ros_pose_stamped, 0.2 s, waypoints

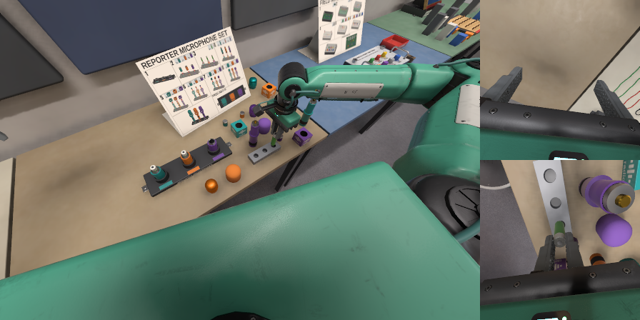R 445 -264 103, 0 0 -100, 97 26 0, 16. L 448 459 298, -1 0 -100, -60 80 1, 110. Base. Camera 118 -20 568, 48 -15 -86, -30 -95 0
right_pose: {position: {x: 0.4454, y: -0.2645, z: 0.1026}, orientation: {x: 0.609, y: 0.793, z: 0.000, w: 0.000}}
right_gripper: {position: 0.0164}
left_pose: {position: {x: 0.4477, y: 0.4587, z: 0.2984}, orientation: {x: 0.319, y: -0.948, z: -0.003, w: 0.005}}
left_gripper: {position: 0.1100}
base: {forward: 0.0000, left: 0.0000, turn_left: 0.000}

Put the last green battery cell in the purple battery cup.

right_pose: {position: {x: 0.4414, y: -0.2333, z: 0.1399}, orientation: {x: 0.606, y: 0.795, z: 0.000, w: 0.000}}
right_gripper: {position: 0.0085}
left_pose: {position: {x: 0.4480, y: 0.4590, z: 0.2981}, orientation: {x: 0.319, y: -0.948, z: -0.003, w: 0.005}}
